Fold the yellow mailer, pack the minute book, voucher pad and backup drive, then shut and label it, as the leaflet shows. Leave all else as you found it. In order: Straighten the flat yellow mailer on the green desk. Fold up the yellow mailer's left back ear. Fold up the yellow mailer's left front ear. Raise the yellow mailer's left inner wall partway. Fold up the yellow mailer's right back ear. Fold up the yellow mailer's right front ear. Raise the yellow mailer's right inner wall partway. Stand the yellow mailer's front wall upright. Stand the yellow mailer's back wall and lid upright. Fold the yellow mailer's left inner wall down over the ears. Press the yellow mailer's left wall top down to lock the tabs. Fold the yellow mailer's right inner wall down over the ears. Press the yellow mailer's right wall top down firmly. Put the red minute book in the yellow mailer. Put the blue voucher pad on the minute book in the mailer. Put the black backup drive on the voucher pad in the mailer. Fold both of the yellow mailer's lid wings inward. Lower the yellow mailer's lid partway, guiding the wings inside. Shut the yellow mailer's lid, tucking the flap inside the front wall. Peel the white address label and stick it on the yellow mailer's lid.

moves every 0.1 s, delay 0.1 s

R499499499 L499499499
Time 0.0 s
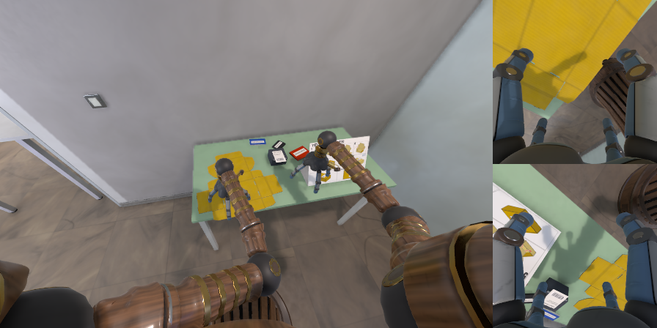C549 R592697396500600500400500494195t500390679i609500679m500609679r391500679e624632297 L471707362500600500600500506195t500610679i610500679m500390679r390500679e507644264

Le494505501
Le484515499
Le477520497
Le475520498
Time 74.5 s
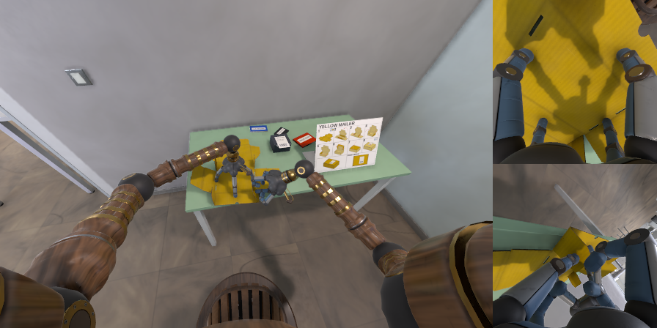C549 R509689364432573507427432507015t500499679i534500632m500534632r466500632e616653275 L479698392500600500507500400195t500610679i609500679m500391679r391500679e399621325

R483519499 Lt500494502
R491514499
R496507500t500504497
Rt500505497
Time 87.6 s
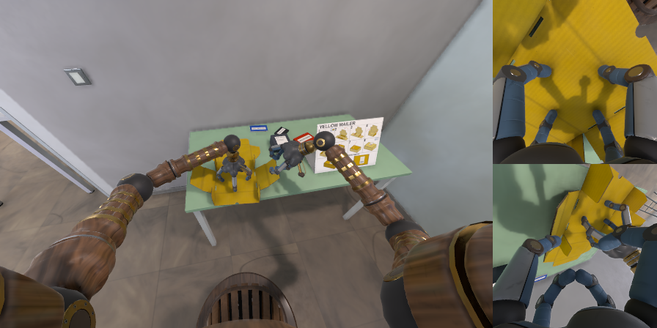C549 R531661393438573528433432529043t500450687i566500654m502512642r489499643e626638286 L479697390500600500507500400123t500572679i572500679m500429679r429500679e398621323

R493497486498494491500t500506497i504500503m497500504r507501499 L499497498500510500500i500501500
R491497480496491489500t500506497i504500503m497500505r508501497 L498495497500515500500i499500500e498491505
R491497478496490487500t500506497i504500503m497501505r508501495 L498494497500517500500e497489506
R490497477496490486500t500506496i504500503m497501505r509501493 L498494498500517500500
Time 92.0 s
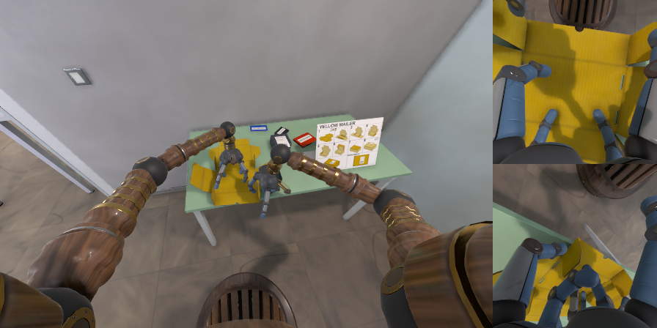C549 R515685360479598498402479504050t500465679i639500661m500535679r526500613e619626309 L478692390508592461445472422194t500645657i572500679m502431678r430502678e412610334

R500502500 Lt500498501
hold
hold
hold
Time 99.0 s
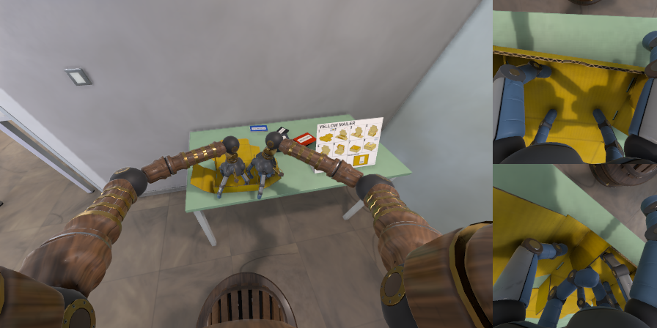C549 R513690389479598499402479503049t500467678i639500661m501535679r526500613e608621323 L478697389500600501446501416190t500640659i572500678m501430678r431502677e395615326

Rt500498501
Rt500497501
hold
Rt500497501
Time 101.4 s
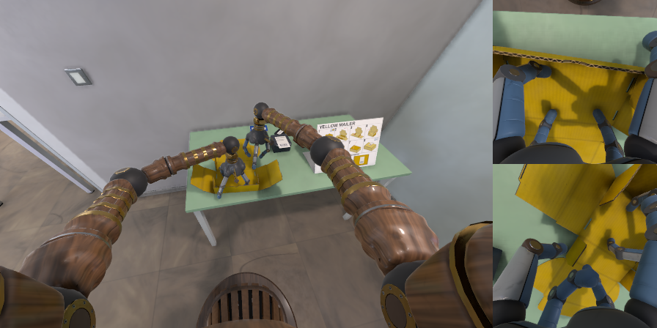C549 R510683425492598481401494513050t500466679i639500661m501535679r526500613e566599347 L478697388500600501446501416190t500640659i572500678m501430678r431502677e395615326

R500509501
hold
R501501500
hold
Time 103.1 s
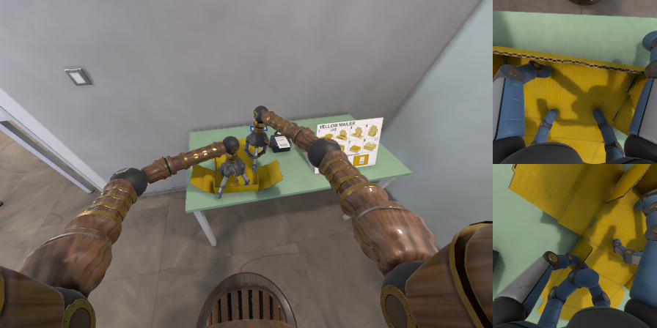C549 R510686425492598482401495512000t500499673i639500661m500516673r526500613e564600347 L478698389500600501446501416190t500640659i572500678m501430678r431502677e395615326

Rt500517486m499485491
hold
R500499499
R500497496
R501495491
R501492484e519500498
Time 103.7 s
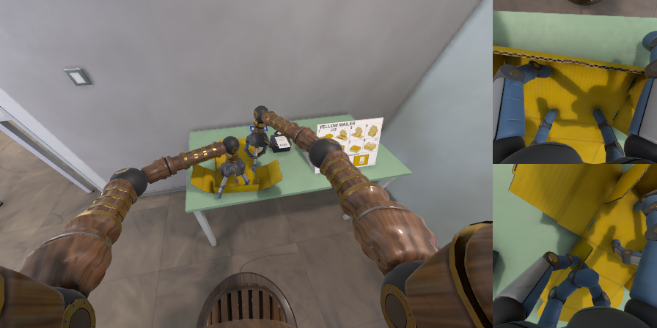C549 R510686424493598482401495512000t500499673i639500661m500516673r526500613e565601347 L478697388500600500446501416190t500640659i572500678m501430678r431502677e395615326

R501491479
R502493476
R502495475
R501499474
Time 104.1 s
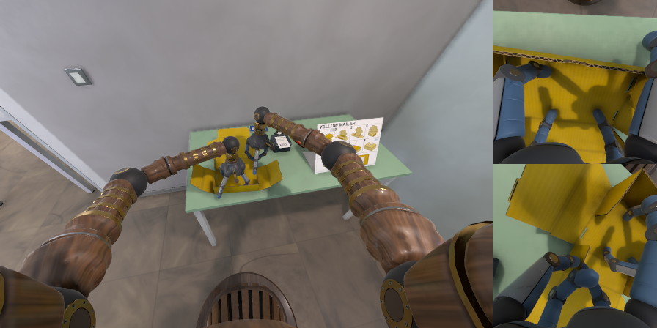C549 R511683416493598483401495513000t500501672i639500661m499518674r526500613e576602344 L478697388500600500446501416190t500640659i572500678m501430678r431502677e395615326

R501502474
R502505475500500500500
R502508477503500500500e520510490
R502510479508500501500
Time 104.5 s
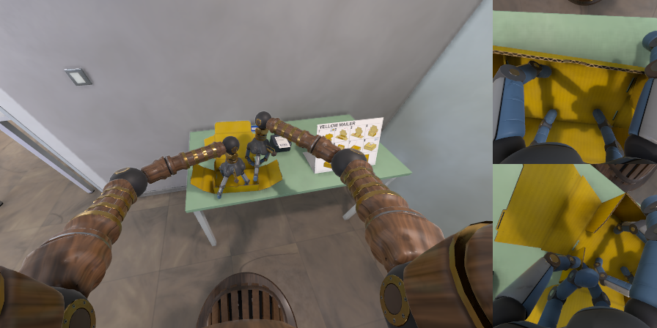C549 R512684406492599485401494513000t500503671i639500661m498519675r526500613e586607340 L478697388500600501446501416190t500640659i572500678m501430678r431502677e395615326

R502511481512500501500
R501511483515501501500
R501511486517501501500
R500511488517500501500
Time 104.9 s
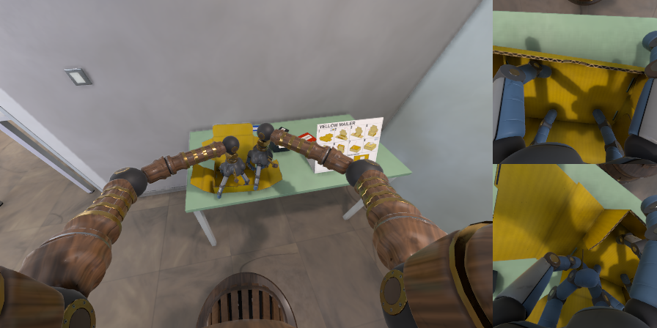C549 R512687400491599506401490512000t500503670i639500661m498520675r526500613e599613332 L478697389500600500446501416190t500640659i572500678m501430678r431502677e395615326

R500510489516500501500e519514481
R500509491512501501500e514510485
R500506494508500501500
hold
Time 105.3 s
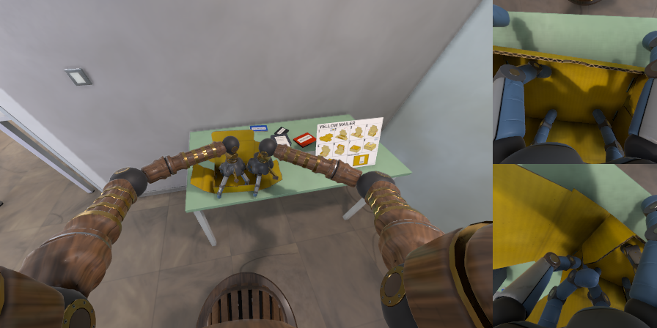C549 R512691397489596527401486510000t500503670i639500661m498520675r526500613e608619324 L478697389500600500446501416190t500640659i572500678m501430678r431502677e395615326

hold
R499501498
hold
Ri493500505
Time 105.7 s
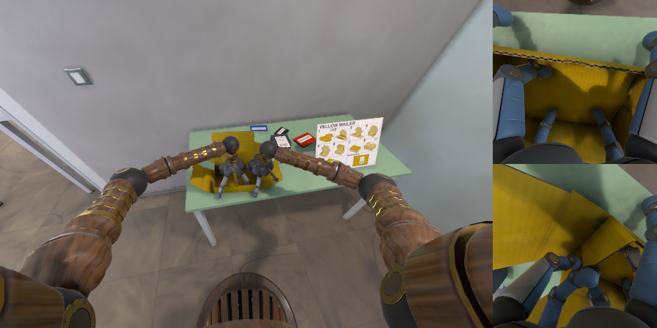C549 R512691397489595529401486510000t500503670i639500661m498520675r526500613e609620322 L478697389500600500446501416190t500640659i572500678m501430678r431502677e395615326

Ri487500509
hold
Ri489500507
Ri489500507
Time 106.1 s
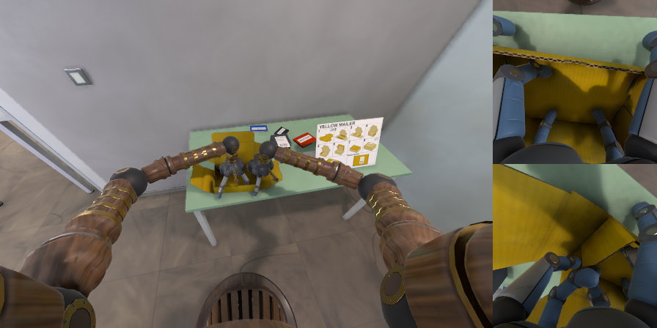C549 R512691397489595529401486510000t500503670i628500669m498520675r526500613e609620322 L478697389500600500446501416190t500640659i572500678m501430678r431502677e395615326

Ri489500507
Ri489501506
Ri487501506 Lt500502498
hold
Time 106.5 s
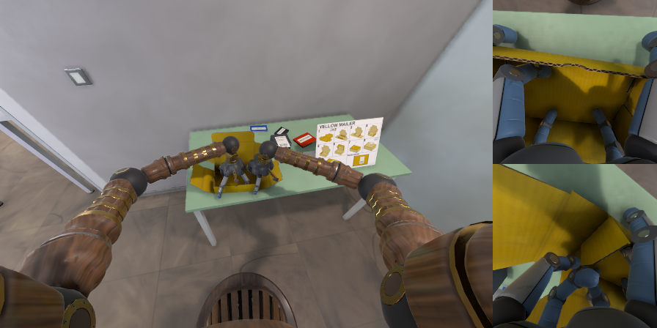C549 R512691397489595528401486510000t500503670i618501675m497520675r526500613e609620322 L478697389501600501446501416189t500639659i572500678m501430678r431503677e395615326

Lt500502499
hold
hold
L498503497t500471519i496500501m499503501r503497502
L498492496t500459521i491500501m499509501r509497502
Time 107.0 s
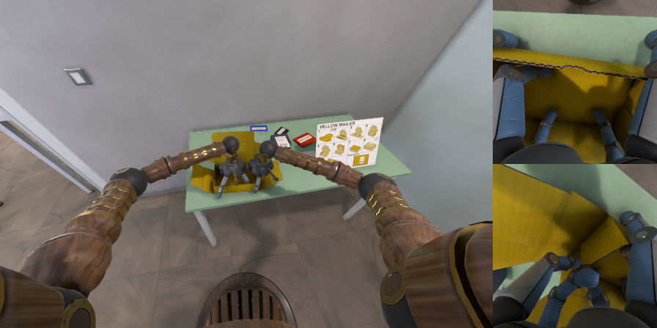C549 R512691397489595528401486510000t500503670i614501677m497520675r526500613e609619323 L478697389501600501446501416192t500642658i572500678m501430678r431503677e395615326

R500501499i501498500 L497473494t500462515i488501501m499512501r512498501e494487504
Ri503498499 L495454491t500491504i488500500m499512500r512500500e488479505
Ri504497499 L490447490i488500500m499512500r513500500e484477503
L486449489500500500500t500506500i488500500m500512500r512500500e481479500
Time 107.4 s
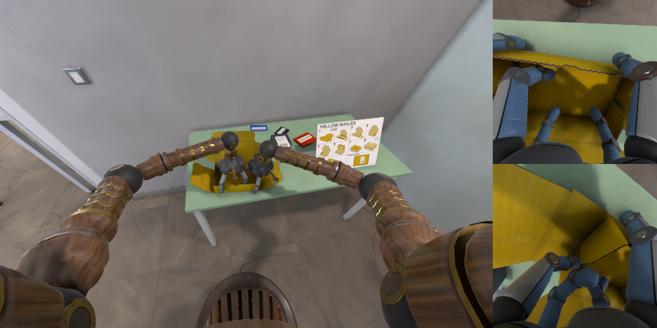C549 R512691395489595528401486510000t500504670i615500676m498520675r526500613e609619321 L477687386500600500446500416142t500602679i561500679m500440679r442500679e391610326

Ri498498501 L477458491500501497500i488500500m500512500r512500500e474485493
Ri494500503 L468470493500502494500i488500500m500512500r513500500
L456484496501502491500i488500500m500513500r513500500
L448495498501503488500i488500500m500513500r512500500
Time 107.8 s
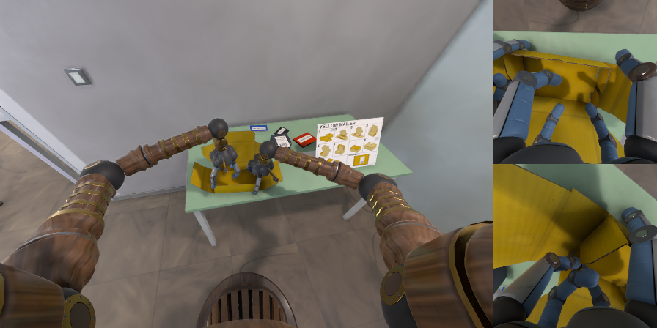C549 R512691396489595528402486510000t500504670i618498676m497520675r526500613e609619322 L467669382504600501445503417134t500608679i546500679m500455679r456500679e379604322

L444501499501503486500i489500500m500506500r506500500e456515455
L444502500502503486500i494500499m500506499r504500499e461514454
L444502500502503486500t500488502i494500497m500508497r508500497e468515455
L445502500502503486500t500467502i480500490m500523489r523500489e475515458
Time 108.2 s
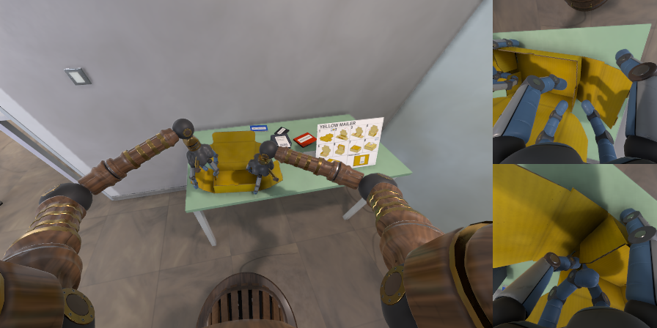C549 R513691396489595528401486510000t500504670i616499676m497520675r526500613e610619322 L445668383524597503443516420123t500608679i534500679m500466679r467500679e360610303

L445503501502503486500t500484500i499500501m500500501r500500501
L445503501502503487500t500491498r493500503
L448506501502503487500t500495498m500489505
Ri498502500 L453511500502503486500t500487499e497512480
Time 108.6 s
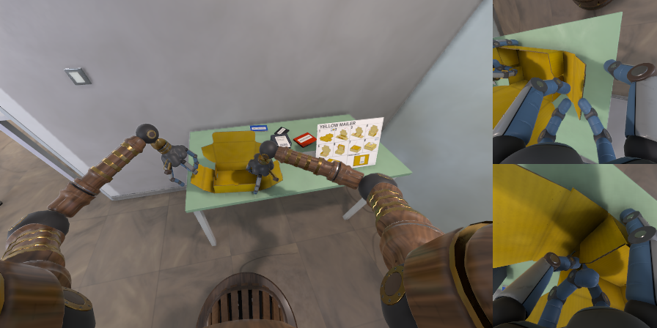C549 R513691396489595528401486510000t500504670i616499677m497520675r526500613e610619322 L421669383544590504444531423093t500586680i528500677m500473677r474500677e350617284

Ri498503500 L465523500501502487500t500485500
Ri498504500 L477533499501501488500t500488500
Ri497504500 L488532499501500490500t500488500
Ri497502501 L494524499501499494500t500488500
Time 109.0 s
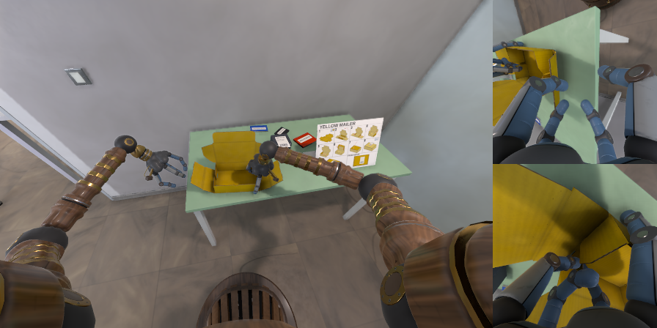C549 R513691396489595528401486509000t500504670i615501676m497520675r526500613e610620322 L406678384562579504449544426081t500569679i531500679m500469679r469500678e351625277

Ri497500502 L499512499t500488500
L501503499500500500500t500488500
L501499499t500487500
Ri500497500 Lt500487500
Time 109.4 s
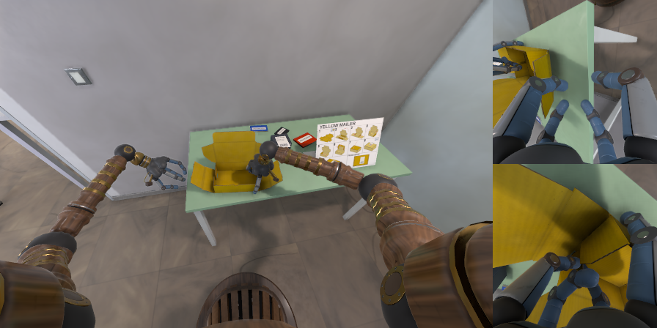C549 R513691396489595528401486509000t500504670i614502677m497520675r526500613e610620322 L404685384567574505453547426066t500554679i531500679m500469679r469500679e354629276

Ri501496500 Lt500487500
Ri501494500 Lt500487500
L502499499t500493497i491500496m500510496r509500496
Ri498497501 L502498499t500485493i476500488m500525488r524500488
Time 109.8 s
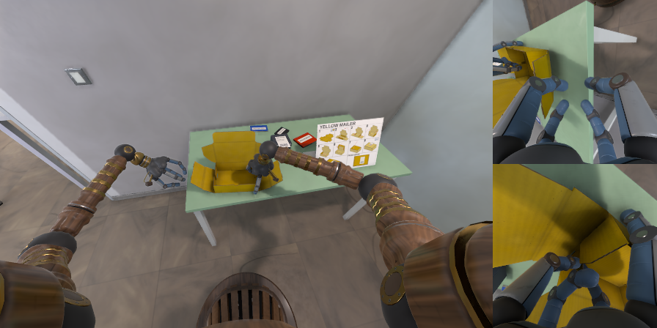C549 R513691396489595528401486510000t500504670i616499676m497520675r526500613e610620322 L404685384566575505453547426049t500537679i531500679m500469679r469500679e354629276

Ri496501503 L502498499t500499500i501500500m500499500r499500500
Ri493504503 Lt500494499i496500498m500504498r504500498
Lt500506504i515500507m500485507r485500507
Lt500502502i510500504
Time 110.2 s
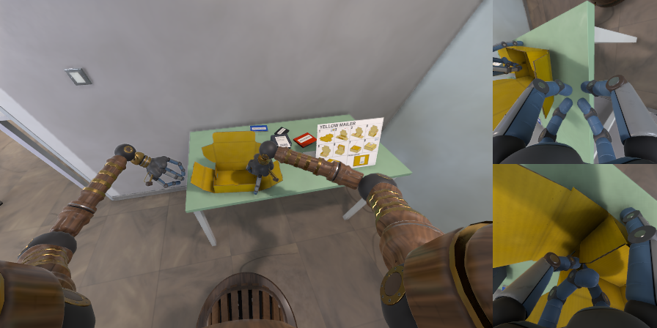C549 R513691396489595528401486510000t500504670i616498676m497520675r526500613e610620322 L404685384566575505453547426032t500530677i522500675m500478675r478500675e354629276

Ri500501500 L504499500
Ri501500499 L510499501500500498500e502500505
Ri502500499 L519499502500501496500e506503507
Ri502499499 L527499503501501494500e510507508
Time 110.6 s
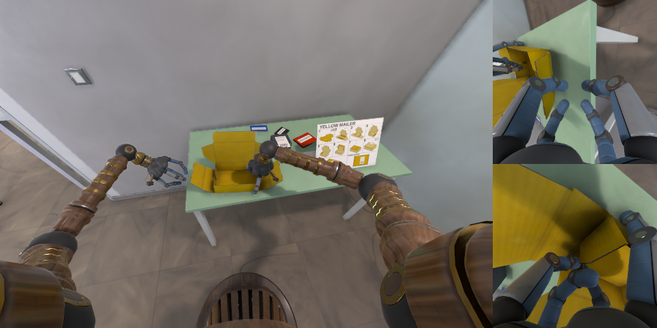C549 R513691396489595528401486509000t500504670i614500677m497520675r526500613e610619322 L406684384567574505453548426043t500532679i531500679m500469679r469500679e354629276

Ri500499500 L533499504501501493500
Ri498499501 L535497503501500493500
L536494503501500493500
L536492502501500492500e512509507
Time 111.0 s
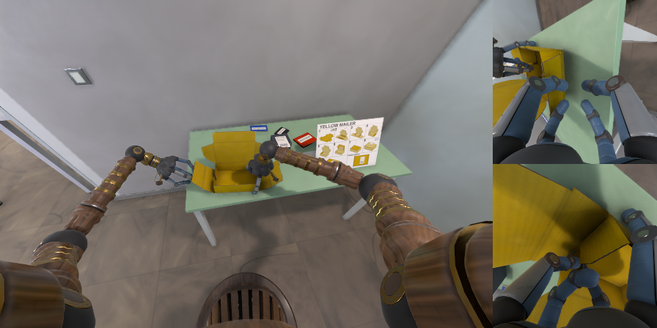C549 R513691396489595528401486509000t500504670i617499675m497520675r526500613e610619322 L419684386574567505457553427043t500532679i532500679m500469679r468500679e359634278

L535492501500500492500
L533492501500500493500
L532494501501500494500
L530496501501500496500
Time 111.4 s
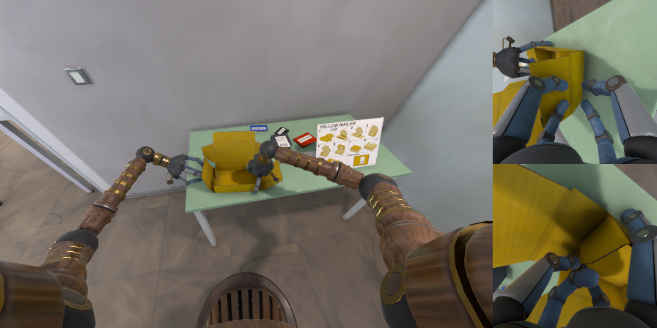C549 R513691396489595528401486509000t500504670i617499675m497520675r526500613e610619322 L434680387581558505463557427043t500532679i532500679m500469679r468500679e364638280

L527498500500500497500m500499500
L523500500500500498500e508503506
L519501500500500501500e504499506
L515500500500500505500e500495507
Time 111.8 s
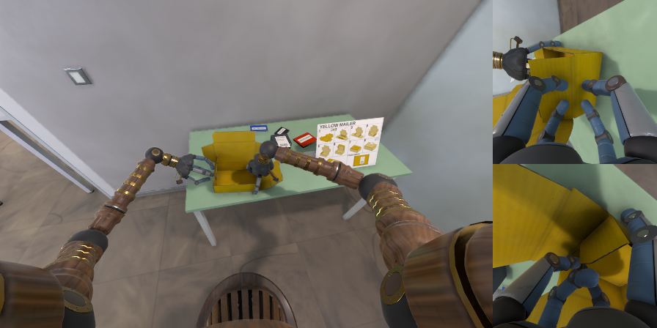C549 R513691396489595528401486509000t500504670i617499675m497520675r526500613e610619322 L446680388584554505466559427043t500532679i531500678m499469678r468500679e368641281

Ri498502501 L511500499500500510500e496490510
Ri495504503 L509501499500500515500m502498501e493484514
Ri493505504 L509501499499500517500
Ri491507505 L508502499499500518500i503500502m502498501
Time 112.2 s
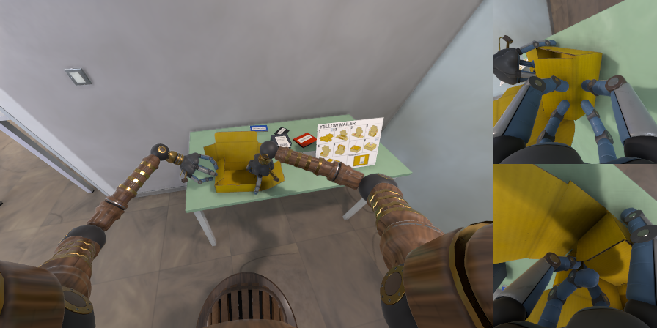C549 R513691396489595528401486509000t500504670i617499675m497520675r526500613e610619322 L450680388576565505458554427043t500532679i530500678m499469678r468500679e366637285

Ri489506505 L507502499499500519500
Ri488505505 L507502499498500519500
Ri490501503 L507503500499500519500i504500503e501474528
L506505500499500519500e504475529
